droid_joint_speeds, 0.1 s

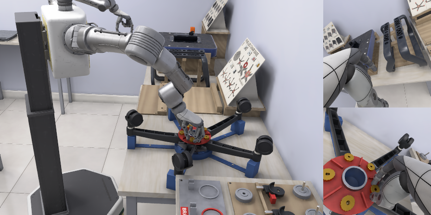R joints 74 93 -109 117 -144 51 -72, 467 -501 873, 0 0 -100, 79 -61 0, 15, tips 16 35 134, 26 67 135, 6 66 134, -11 47 60. L joints 106 119 -119 131 71 -42 40, 486 520 1093, 0 0 -100, -100 0 0, 53, tips 11 -4 134, 17 -98 136, 7 -47 80, -11 -44 71. Torso joints 762. Base. Camera -138 -1511 1620, 36 81 -46, 92 -39 4

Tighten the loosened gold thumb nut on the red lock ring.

[-0.02, -0.04, 0.06, -0.04, 0.18, 0.14, 0.20, 1.00, 0.000, 0.000, 0.000, 0.000, 0.000, 0.000, 0.000, 0.000, 0.000, 0.000, 0.000, 0.000, 0.00, 0.00, 0.00, 0.00, 0.00, 0.00, 0.00, 0.49, 0.000, 0.000, 0.000, 0.000, 0.000, 0.000, 0.000, 0.000, 0.000, 0.000, 0.000, 0.000, 0.000, 0.000, 0.000, 0.00]
